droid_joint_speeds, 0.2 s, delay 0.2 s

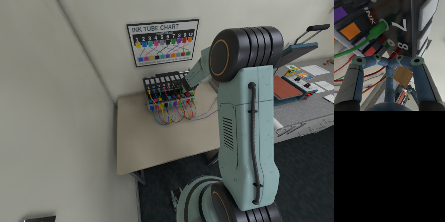R joints 5 31 106 65 -18 -18, 643 -125 1016, 65 -34 -68, 29 -72 64, 0, tips 0 -10 133, 5 2 130, -8 5 133. Torso joints 310. Base. Head -14 52. Camera 43 191 1557, 60 -15 -78, -25 -97 0

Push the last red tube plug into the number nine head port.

[0.00, -0.01, 0.01, 0.03, 0.00, -0.03, 1.00, 0.000, 0.002, 0.000, -0.003, 0.001, 0.001, 0.002, -0.003, 0.001, -0.001, 0.000, 0.000, 0.00, 0.00, 0.00]
